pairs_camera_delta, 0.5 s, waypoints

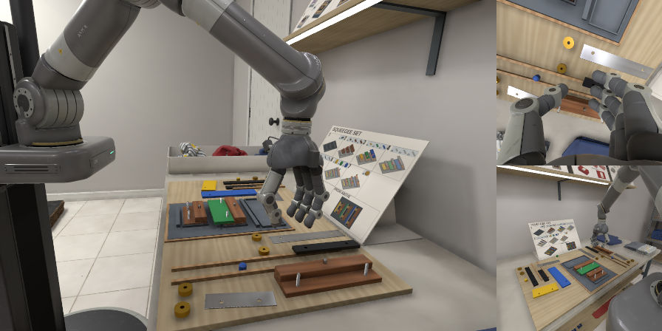R 88 107 580, -5 97 23, 87 -8 49, 40, tips 0 -33 176, 30 31 178, 0 31 178, -30 31 178. Base. Camera 341, 4 -97 -23

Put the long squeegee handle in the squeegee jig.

position x=+39 y=+12 z=-40 rotation rx=+1.9 ry=-43.2 rz=-10.6 grip=+2 thumb thumb_x=+0 thumb_y=-1 thumb_z=+0 index index_x=+0 index_y=+1 index_z=+0 middle middle_x=+0 middle_y=+1 middle_z=+0 ring ring_x=+0 ring_y=+1 ring_z=+0 | base forward=+0 left=+0 turn_left=+0.0
